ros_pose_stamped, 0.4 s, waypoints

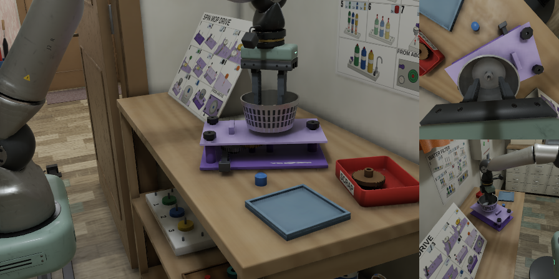R 583 -76 931, 0 0 -100, -67 74 0, 42. Base. Camera 128 -935 1214, 32 88 -35, 93 -36 -5
pose: {position: {x: 0.5829, y: -0.0757, z: 0.9307}, orientation: {x: -0.362, y: 0.932, z: 0.000, w: 0.000}}
gripper: {position: 0.0417}
base: {forward: 0.0000, left: 0.0000, turn_left: 0.000}

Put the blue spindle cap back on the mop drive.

pose: {position: {x: 0.5665, y: -0.1003, z: 0.9829}, orientation: {x: -0.362, y: 0.932, z: 0.000, w: 0.000}}
base: {forward: 0.0000, left: 0.0002, turn_left: 0.000}
